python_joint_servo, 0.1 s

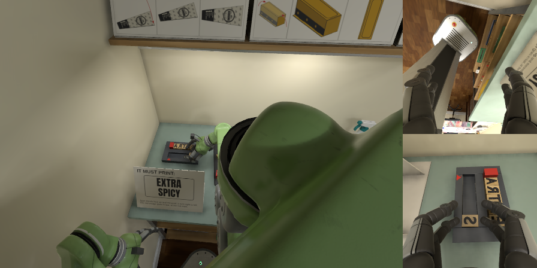R joints 52 -7 38 64 77 -110 41, 466 -420 873, 55 37 -75, 57 -82 0, 43, tips 18 -29 147, 18 29 147, -18 28 146, -18 -29 146. L joints -33 -50 73 90 131 157 -73, 250 1 968, -22 -21 -95, 69 -72 0, 126, tips 18 74 147, 18 -74 147, -18 -74 147, -18 74 147. Torso joints 785. Base. Head -50 49. Camera 82 -61 1629, 42 -51 -75, -77 -64 0
right.servo_j([0.903, -0.130, 0.659, 1.110, 1.341, -1.920, 0.710])
right.gripper.move(0.043)
right.move_thumb(0.018, -0.029, 0.147)
right.move_index(0.018, 0.029, 0.147)
right.move_middle(-0.018, 0.028, 0.146)
right.move_ring(-0.018, -0.029, 0.146)
left.servo_j([-0.572, -0.866, 1.267, 1.574, 2.290, 2.737, -1.276])
left.gripper.move(0.126)
left.move_thumb(0.018, 0.074, 0.147)
left.move_index(0.018, -0.074, 0.147)
left.move_middle(-0.018, -0.074, 0.147)
left.move_ring(-0.018, 0.074, 0.147)
torso.move(0.785)
base.move(0.000, 0.000, 0.000)
head.move(-0.874, 0.851)

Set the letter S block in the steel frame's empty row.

right.servo_j([0.905, -0.139, 0.679, 1.119, 1.353, -1.942, 0.732])
right.move_thumb(0.018, -0.030, 0.147)
right.move_index(0.018, 0.030, 0.147)
right.move_middle(-0.018, 0.030, 0.147)
